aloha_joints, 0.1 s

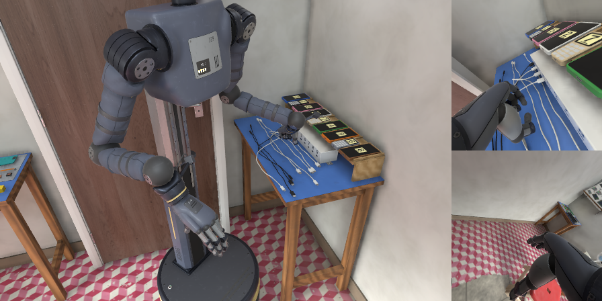R joints -27 13 17 131 28 -71 -14, 342 -300 209, 0 0 -100, 99 17 0, 96, tips 15 -12 123, 21 106 124, 4 106 125, -13 107 122, -28 104 102. L joints -23 11 15 98 -21 -99 138, 189 477 58, 6 21 -98, 83 -56 -6, 8, tips 17 -31 107, 18 -64 108, 6 -43 74, -10 -40 66, -21 -39 60. Torso joints 927. Base. Camera 752 -673 830, -55 64 -54, 78 62 -5
[-0.396, 0.193, 0.257, 1.704, -0.360, -1.736, 2.401, 0.08, 0.017, -0.031, 0.107, 0.018, -0.064, 0.108, 0.006, -0.043, 0.074, -0.010, -0.040, 0.066, -0.021, -0.039, 0.060, -0.479, 0.230, 0.295, 2.293, 0.496, -1.233, -0.241, 1.00, 0.015, -0.012, 0.123, 0.021, 0.106, 0.124, 0.004, 0.106, 0.125, -0.013, 0.107, 0.122, -0.028, 0.104, 0.102, 0.927, 0.000, 0.000, 0.000]

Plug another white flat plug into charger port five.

[-0.417, 0.205, 0.180, 1.732, -0.390, -1.704, 2.344, 0.08, 0.017, -0.030, 0.106, 0.017, -0.063, 0.108, 0.006, -0.043, 0.075, -0.010, -0.040, 0.065, -0.021, -0.039, 0.060, -0.478, 0.229, 0.293, 2.293, 0.494, -1.234, -0.240, 1.00, 0.015, -0.012, 0.123, 0.021, 0.106, 0.124, 0.004, 0.106, 0.125, -0.013, 0.107, 0.122, -0.028, 0.104, 0.102, 0.927, 0.000, 0.000, 0.000]
